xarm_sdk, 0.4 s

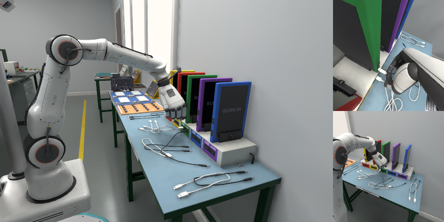R 670 45 113, 33 28 -90, -2 -95 -30, 0, tips 23 58 155, 26 76 157, 9 64 89, -14 61 80, -31 60 72. Base. Camera 150 -748 452, 47 83 -30, 88 -48 2
arm.set_servo_cartesian([670.1, 44.9, 112.7, -161.7, -18.0, -7.0])
arm.set_gripper_position(0)
arm.move_thumb(22.9, 58.2, 155.4)
arm.move_index(26.2, 76.1, 156.9)
arm.move_middle(9.2, 63.9, 88.8)
arm.move_ring(-14.1, 61.3, 79.5)
arm.move_little(-31.2, 59.6, 72.1)
base.move(0.0, 0.0, 0.0)

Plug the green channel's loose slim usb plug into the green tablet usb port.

arm.set_servo_cartesian([677.2, 43.7, 114.4, -161.7, -18.1, -7.0])
arm.set_gripper_position(4)
arm.move_thumb(28.9, 85.2, 138.3)
arm.move_index(32.2, 52.1, 139.9)
arm.move_middle(9.2, 64.0, 89.7)
arm.move_ring(-15.1, 61.3, 79.8)
arm.move_little(-30.2, 58.6, 73.1)
